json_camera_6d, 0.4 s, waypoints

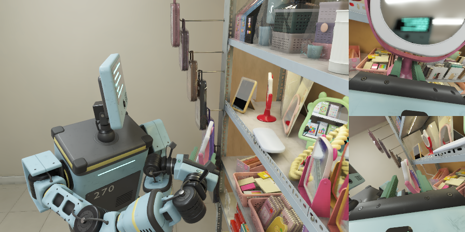R 96 123 869, 27 -52 81, 94 33 -11, 50. L 124 197 1024, 99 3 -11, -11 37 -92, 25. Camera 1795, -1 -93 -36
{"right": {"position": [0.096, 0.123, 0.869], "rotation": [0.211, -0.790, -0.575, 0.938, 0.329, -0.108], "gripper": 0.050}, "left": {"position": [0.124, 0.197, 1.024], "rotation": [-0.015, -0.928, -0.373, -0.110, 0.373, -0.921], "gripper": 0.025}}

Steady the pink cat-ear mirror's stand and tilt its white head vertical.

{"right": {"position": [0.107, 0.085, 0.924], "rotation": [0.211, -0.790, -0.575, 0.938, 0.329, -0.108], "gripper": 0.050}, "left": {"position": [0.125, 0.197, 1.024], "rotation": [-0.016, -0.927, -0.374, -0.110, 0.373, -0.921], "gripper": 0.000}}
